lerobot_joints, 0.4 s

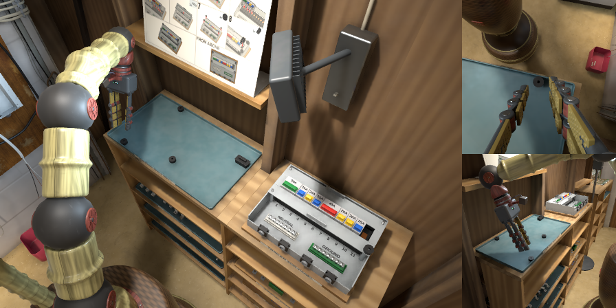R joints -34 30 16 64 9 92 22, 508 373 89, -40 -8 -91, -18 98 0, 35. Torso joints 14. Base. Camera 65 -386 919, 51 35 -79, 55 -84 -1
{"j1.pos": -33.8, "j2.pos": 29.6, "j3.pos": 15.8, "j4.pos": 64.2, "j5.pos": 9.2, "j6.pos": 92.4, "j7.pos": 21.8, "grip.pos": 27, "t1.pos": 14.2, "forward.pos": 0.0, "left.pos": 0.0, "turn_left.pos": 0.0}

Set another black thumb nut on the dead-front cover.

{"j1.pos": -33.8, "j2.pos": 29.1, "j3.pos": 16.6, "j4.pos": 65.3, "j5.pos": 9.2, "j6.pos": 91.0, "j7.pos": 21.7, "grip.pos": 27, "t1.pos": 14.2, "forward.pos": 0.0, "left.pos": 0.1, "turn_left.pos": 0.0}
